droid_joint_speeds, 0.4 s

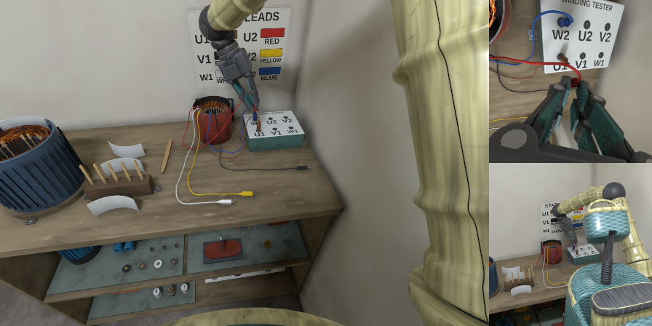R joints 138 0 24 82 -35 -82 46, 788 -111 194, -18 -41 -89, -18 -88 44, 12. Torso joints 515. Camera 133 -10 548, 73 -9 -68, -12 -99 0

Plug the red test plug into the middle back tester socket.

[0.13, 0.08, -0.14, 0.18, -0.14, 0.62, 0.43, 1.00, 0.001]
